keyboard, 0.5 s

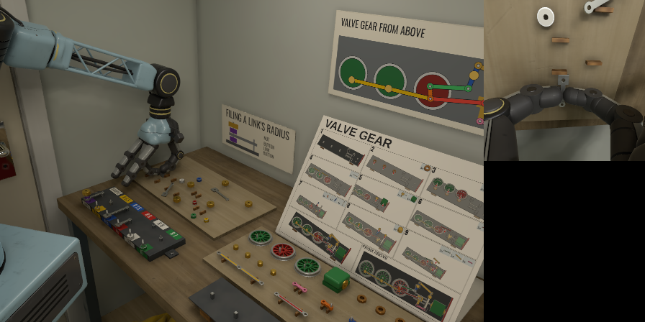R -237 599 1147, -7 100 -7, -74 -10 -66, 0, tips 0 -14 157, 30 124 157, 0 8 161, -30 125 157. Base. Camera 612, 1 44 90, 100 -1 0

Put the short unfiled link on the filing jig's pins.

> a11 r45 s20 e9 thumb 0 1 -2 index 0 -8 6 middle 0 -5 -3 ring 0 -8 7
